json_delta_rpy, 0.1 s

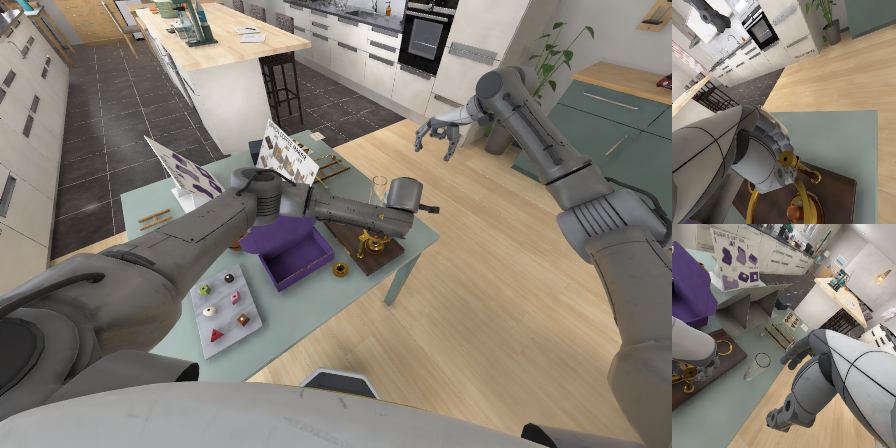R 784 -198 335, 0 0 -100, 55 84 0, 74, tips 11 6 134, 25 96 136, 7 96 135, -11 43 72. L 657 -112 155, 0 1 -100, -100 1 0, 18, tips 15 -32 134, 26 -67 135, 7 -66 135, -10 -43 67. Base. Camera 133 10 736, 62 9 -78, 14 -99 0

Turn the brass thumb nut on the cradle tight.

{"left": {"position": {"x": 0.1, "y": -0.3, "z": -0.5}, "rotation": {"roll": 0.1, "pitch": 0.0, "yaw": -11.7}, "grip": 0.03, "thumb": {"thumb_x": 0.1, "thumb_y": -2.4, "thumb_z": -1.1}, "middle": {"middle_x": 0.0, "middle_y": 1.0, "middle_z": -1.0}, "ring": {"ring_x": 0.0, "ring_y": 0.0, "ring_z": -1.7}}}
